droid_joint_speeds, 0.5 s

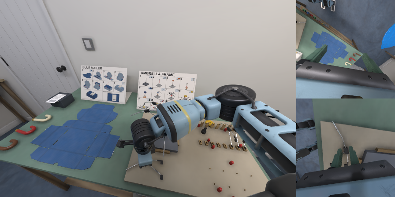R joints 114 20 -105 115 -99 76 7, 388 -42 869, 3 0 -100, 100 -1 3, 22. L joints 24 129 22 87 130 -109 12, 370 466 1291, 0 0 -100, 0 100 0, 110. Torso joints 430. Base. Head -12 36. Camera 187 -19 1355, 79 -17 -59, -21 -98 0

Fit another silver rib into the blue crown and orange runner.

[-0.07, -0.01, -0.05, -0.05, -0.08, -0.04, -0.01, 0.80, -0.01, 0.00, 0.00, -0.01, 0.00, 0.00, 0.00, 0.00, 0.000, 0.000, 0.000, 0.000, 0.00, 0.00]
